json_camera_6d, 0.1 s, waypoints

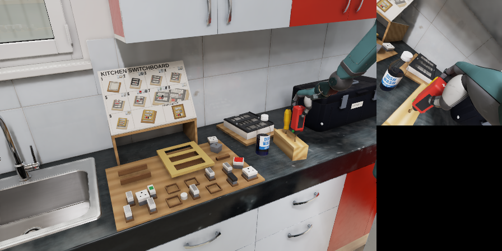R 491 -62 1092, -4 80 60, -30 -58 75, 37, tips 15 21 124, 21 73 125, 4 72 125. Base. Camera 652, -6 -91 -42
{"arm": {"position": [0.491, -0.062, 1.092], "rotation": [-0.953, 0.152, -0.263, -0.301, -0.584, 0.754], "gripper": 0.037, "thumb": [0.015, 0.021, 0.124], "index": [0.021, 0.073, 0.125], "middle": [0.004, 0.072, 0.125]}, "base": [0.000, 0.000, 0.000]}

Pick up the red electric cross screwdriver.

{"arm": {"position": [0.490, -0.081, 1.083], "rotation": [-0.953, 0.154, -0.262, -0.301, -0.589, 0.750], "gripper": 0.022, "thumb": [0.019, 0.056, 0.112], "index": [0.020, 0.050, 0.118], "middle": [0.005, 0.061, 0.121]}, "base": [-0.001, 0.000, 0.000]}
